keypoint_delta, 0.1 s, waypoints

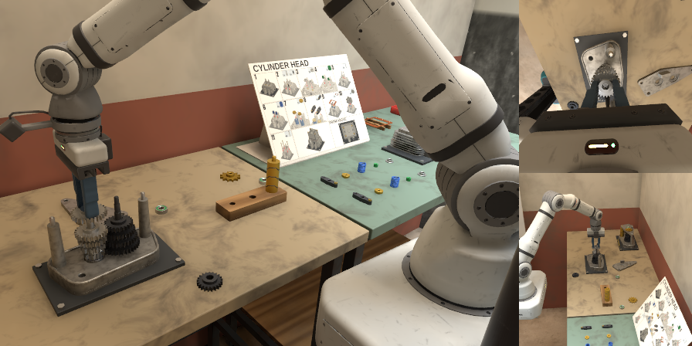R -263 361 618, 0 100 0, -63 0 78, 26. Base. Camera 496, 2 42 91, 100 -6 0

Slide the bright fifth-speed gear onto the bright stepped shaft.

R500509500493500509506500493 B499500500
